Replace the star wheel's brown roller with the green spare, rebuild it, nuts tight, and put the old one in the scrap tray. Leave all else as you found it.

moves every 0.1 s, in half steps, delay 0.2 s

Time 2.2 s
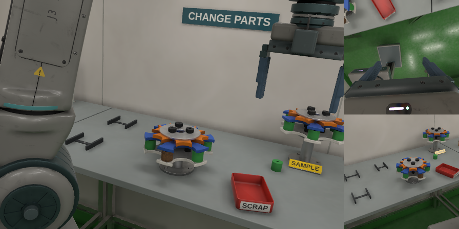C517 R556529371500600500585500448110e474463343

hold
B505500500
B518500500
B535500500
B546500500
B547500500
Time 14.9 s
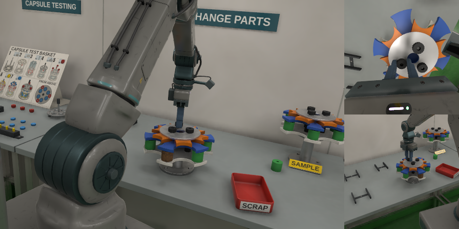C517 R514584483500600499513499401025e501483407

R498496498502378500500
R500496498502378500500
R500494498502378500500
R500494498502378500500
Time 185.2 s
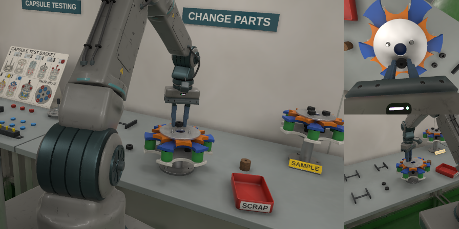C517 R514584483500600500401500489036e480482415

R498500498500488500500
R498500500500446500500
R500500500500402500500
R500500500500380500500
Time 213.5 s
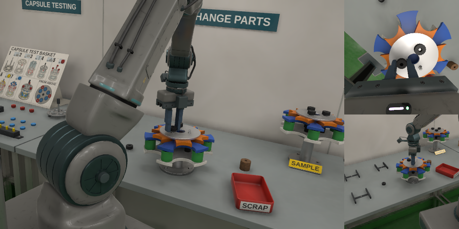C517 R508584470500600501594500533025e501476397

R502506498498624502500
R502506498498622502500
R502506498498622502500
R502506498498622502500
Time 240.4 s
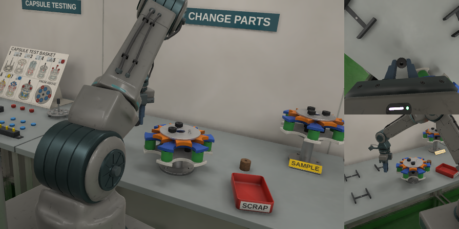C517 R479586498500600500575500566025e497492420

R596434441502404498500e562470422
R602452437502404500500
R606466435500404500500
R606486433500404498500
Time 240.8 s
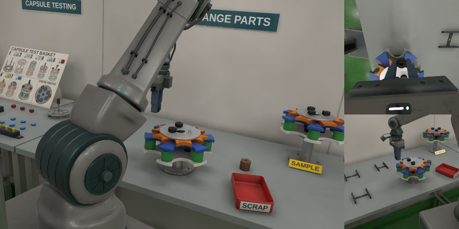C517 R499572486500600501515499599025e510484403

R602508437500406498500
R580534451500418498500
R552550470500434500500
R522544486500462500500
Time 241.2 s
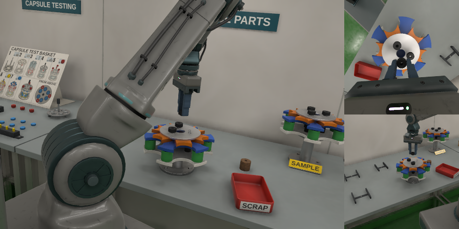C517 R520573473500600500451500587025e522485390

R508528496
hold
R498504500500500500500
hold
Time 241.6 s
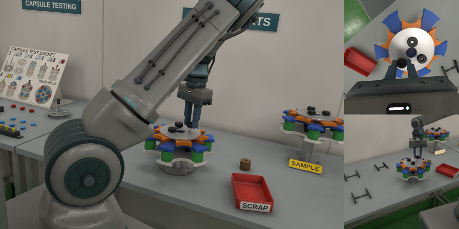C517 R523580471500600500437500578025e527488390

R500498500
hold
R500502500
R498506500
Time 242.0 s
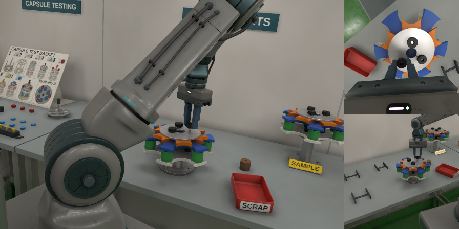C517 R523580471500600500437500577025e527488390

R498508502
R500508502
R500508500
R500510500
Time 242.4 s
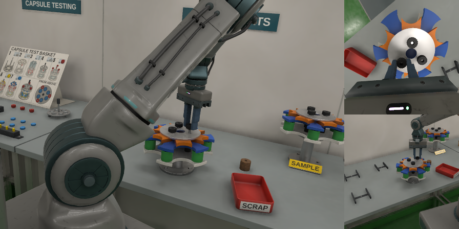C517 R522582471500600500437500577025e527489390

R500510500
R500510500
R498508498
R498512498
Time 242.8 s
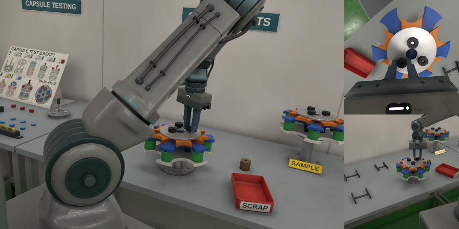C517 R523583471500600500437500577025e527489391

R500500500
hold
hold
hold
hold
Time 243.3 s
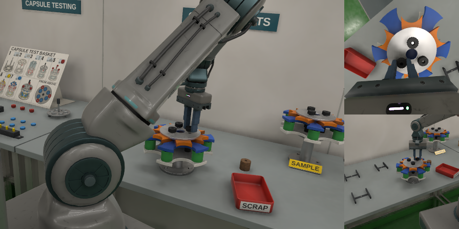C517 R523583471500600500437500577025e527489391

hold
R498500498500550502500
R498502498500598502500
R498502498500620502500
R498502498498622502500
R498504498498624502500
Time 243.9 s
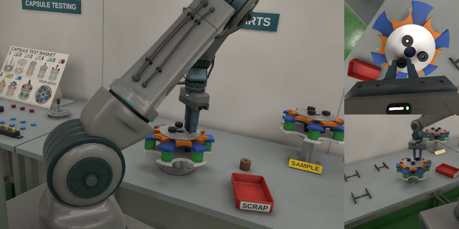C517 R523583471500600500477500597025e521485392

R498504500498624502500
R498504500498622502500e468488514
R498504500498622502500
R498506500498622502500
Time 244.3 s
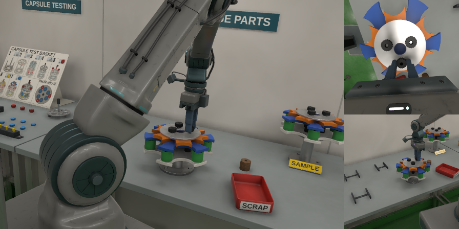C517 R523583471500600500562500578025e513481395

R498506500498624502500
R500506500498624502500
R500506500498622502500
R500506500498622502500e478496514
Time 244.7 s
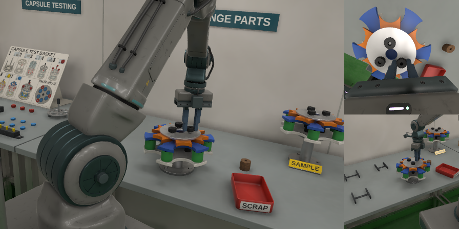C517 R522583471501600500600499500025e505479398

R500508500500622502500
R500508500500622502500
R500508500500624502500
R502508498500624502500
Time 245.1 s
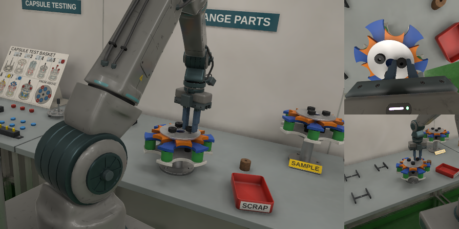C517 R522583471501600500563500423025e499477401

R502508498500622502500
R502510498500622502500
R502510498498624502500
R502510496498624502500e480504514
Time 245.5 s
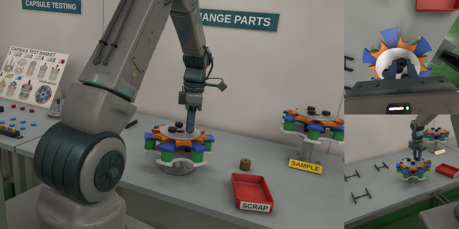C517 R522582472500600500479500402025e493477404

R502510496498624502500e480504512
R502510496498622502500e478504514
R502510496498614500500e476504516
R502510496498574500500
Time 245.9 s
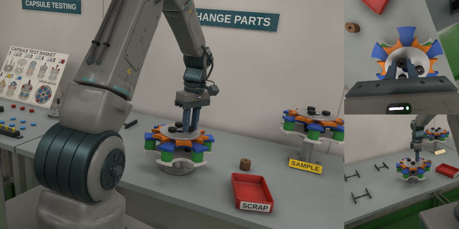C517 R522582472500600501410500456025e488477406

R500510494498528500511
hold
R502508498498500500500
R500500500
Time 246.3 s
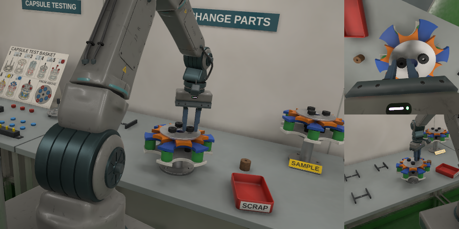C517 R522583471500600501400500498036e486478407

R500500500500492500500
R500500500500450500500
R500500500500404500500
R500498500500382500500
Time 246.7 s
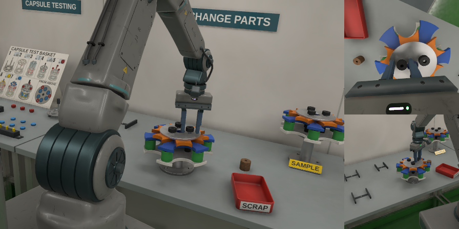C517 R522584471500600500400500492036e487478407

R500498500500378500500
R500498500500378500500
R500500500500378502500
R500500500500378502500
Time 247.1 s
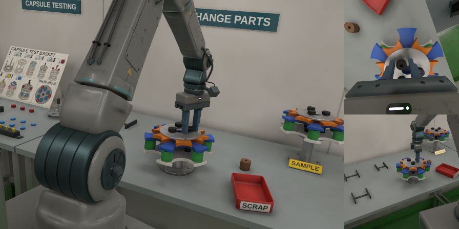C517 R522584471501600500440500420036e492477404

R500500500502378500500
R500500500502378500500e534502482
R500498500500378500500
R502500500500378500500
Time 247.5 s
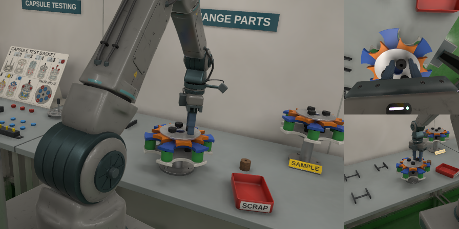C517 R522584471500600500525500403036e498478402

R500500500502378500500
R498500500502378500500
R500498500500378500500
R500500500500378498500
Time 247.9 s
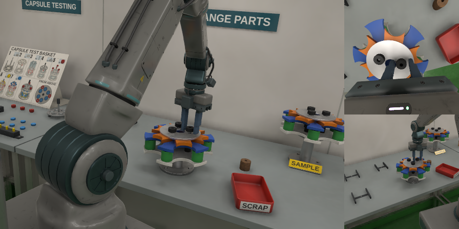C517 R522584471500600500591500459036e504479399

R500500500502378498500
R500500500502378500500
R500498500500378500500e542516486
R500498500500378498500
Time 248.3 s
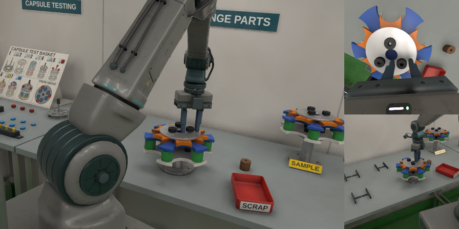C517 R522584471500600500589500546036e511481396

R500500500502378498500
R500500500502378500500
R502500500500378500500
R502498500500378498500
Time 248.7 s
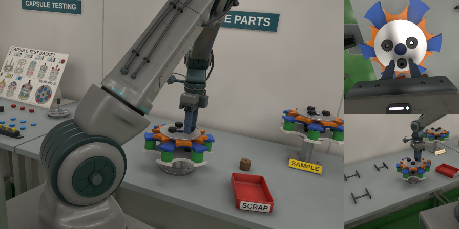C517 R522584471500600500520500598036e519484393

R500498500502386498500
R500498500502426500500
R500500500
R498500500500496500500
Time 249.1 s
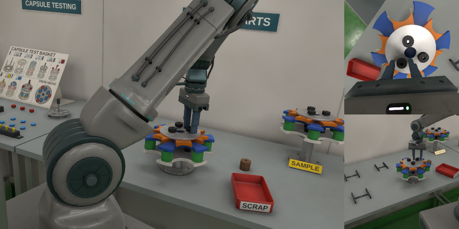C517 R522584471500600500447500585036e525488391

R498500500
R500500500500500500464
hold
hold
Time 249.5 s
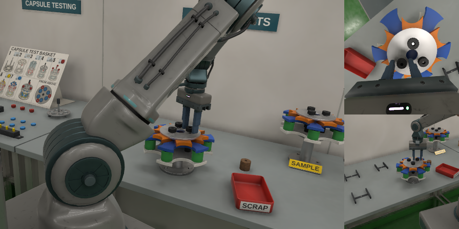C517 R522584471500600500436500577031e527489391

hold
R500500500500510500500e502502500
R500502500500550500500e488492504
R500502500498594502500
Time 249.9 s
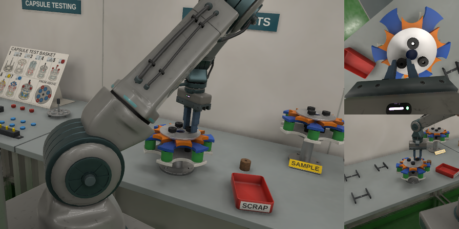C517 R522584471500600500438500579025e527489391

R500502500498618502500
R500502498498622502500
R500504498498622502500
R500504498498622502500
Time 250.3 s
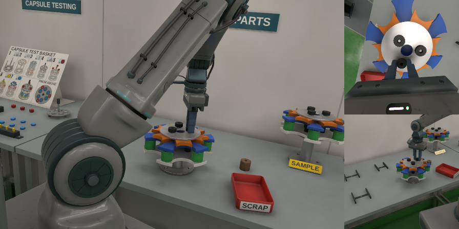C517 R522583471500600500511500599025e519484393

R500504498498622502500e466488514
R500504498498624502500
R500506498498624502500
R500506498498622502500
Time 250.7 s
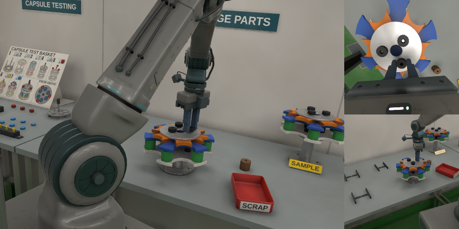C517 R522583471500600501584499554025e511480396

R500506498498622502500
R500506498498622502500
R500506498498622504500e478498514
R500506498498622504500
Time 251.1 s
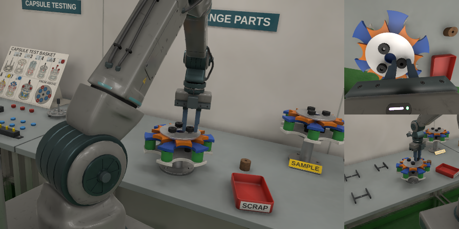C517 R522583471501600501595499468025e503478399

R500508498498622504500
R500508498498622502500
R500508498498624502500
R500508498498624502500
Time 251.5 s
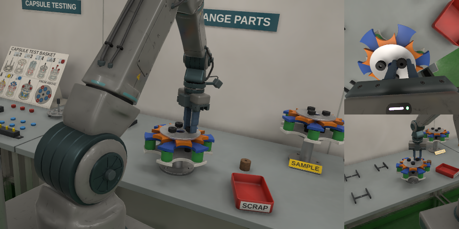C517 R522583472501600500534500406025e497478402

R500508498498622502500e480500512
R500508498498622502500e482500512
R500508496498622500500
R500510496498622500500
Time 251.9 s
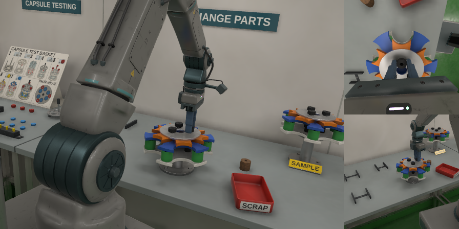C517 R522583472500600500448500415025e492477404

R500510496498622500500
R500510496498614500500
R500510496498574500500
R500510496498528502510
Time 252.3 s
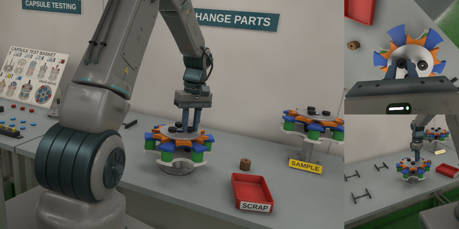C517 R522583472500600501401501485025e486477407

hold
hold
hold
R500498500500492498500
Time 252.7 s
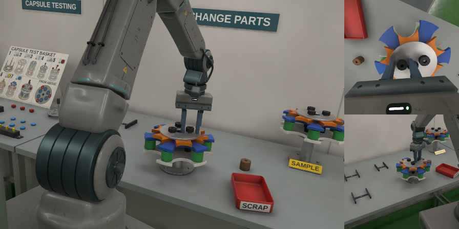C517 R522584471500600500400500498035e486478408

R500500500500450500500
R500500500500404500500
R502498500500382500500
R500498500502378500500
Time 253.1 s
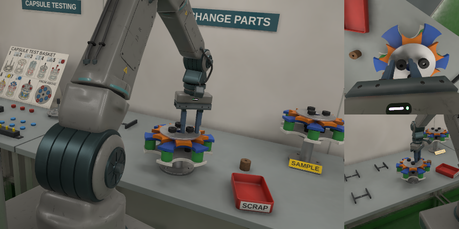C517 R522584471500600500407500464035e488478407

R500500500502378500500
R500500500500378500500e534502484
R500500500500378500500
R500498500500378500500
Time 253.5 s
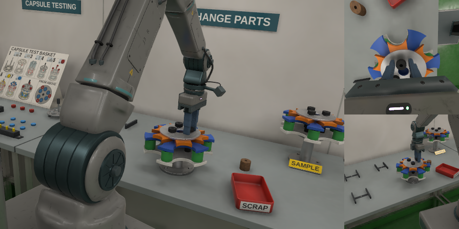C517 R522584471500600500470500405035e494477404

R500498500500378500500
R500500500500378500500
R500500500500378500500
R500500500500378500500
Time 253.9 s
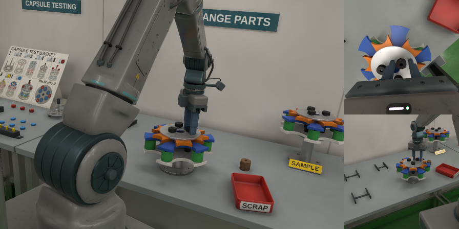C517 R522584471500600500556500417035e500478401

R500500500502378500500
R500500500502378500500
R500498500500378500500e538510486
R500498500500378500500
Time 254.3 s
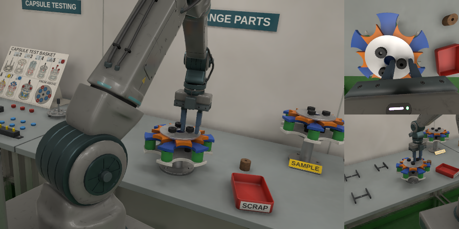C517 R522584471500600500600500492035e506479398

R500500500502378500500
R500500500502378498500
R500498500502378498500
R500500500500378498500
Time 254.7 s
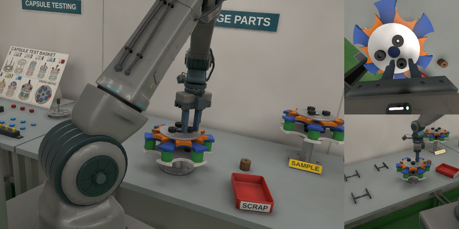C517 R522584471500600500569500573035e513482395

R500500500500378500500
R500500500500378500500e544524486
R500498500502378500500
R502498500502386498500
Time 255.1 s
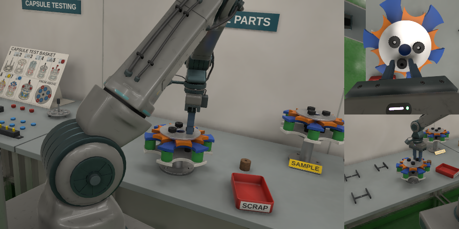C517 R522584471500600499486500599035e522486393

R500498500502428498500
R500500500500472500500
hold
hold
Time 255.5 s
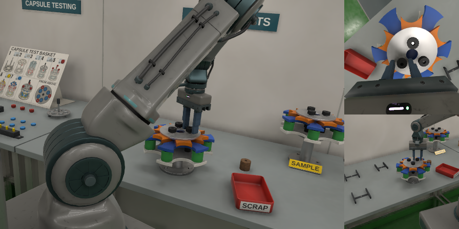C517 R522584471500600500437500577035e527489391

R498500500500502500464
hold
R500500500500500500500
hold
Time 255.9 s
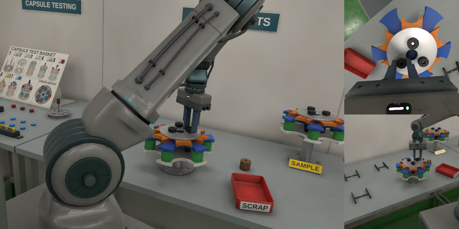C517 R522584471500600500437500577026e527489391

R500500500500508500500
R500500500500550500500
R500502498500594500500
R500502498498618502500e466480510
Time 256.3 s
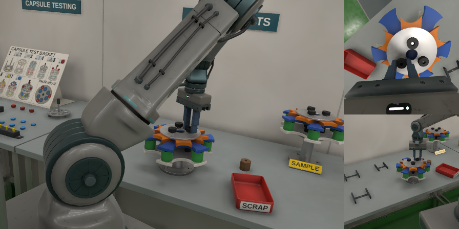C517 R522584471500600500448500586025e525488392

R500502498498622502500
R500504498498622502500
R500504498498622502500
R500504498498622502500
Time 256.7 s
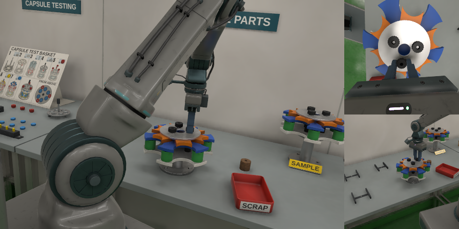C517 R522584471500600500533500595025e517483394

R500504498498622502500
R500504498498622502500
R500506498498624502500e474494516
R500506498498624502500
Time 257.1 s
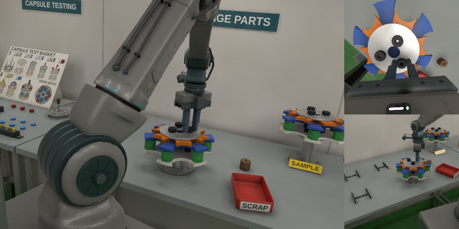C517 R522583471501600501594499534025e509480397

R500506498498622504500
R500506498498622504500
R500506498498622502500
R500506498498622502500
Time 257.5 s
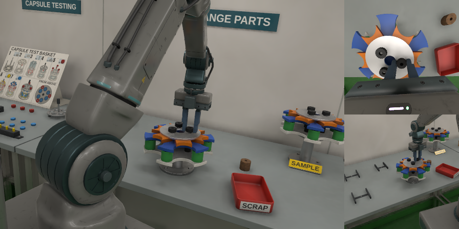C517 R522583471501600501585500447025e502478399

R500508498498622502500
R500508498498622502500
R500508498500624502500e480500512
R500508498500624502500
